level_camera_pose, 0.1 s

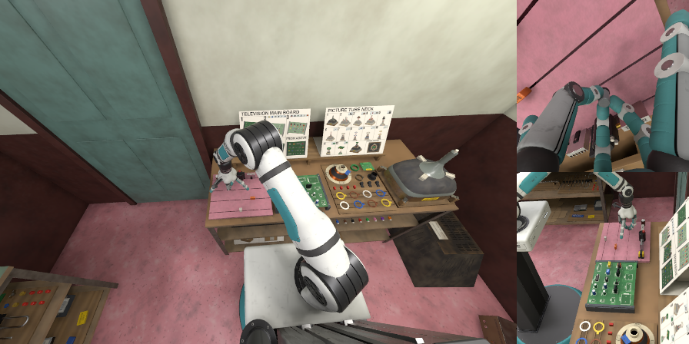R -163 840 544, 0 100 0, -7 0 100, 10, tips 0 -12 146, 102 -33 138, 8 12 147, -8 10 146, -102 -33 138. Base. Camera 909, 0 79 61, 100 0 0
R459710386500600500493500600010t500500500i500500500m500500500r500500500l500500500 B500500500

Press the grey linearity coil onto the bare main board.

R468703385500600500493500600000t500518488i499500501m491485490r509488491l506502504
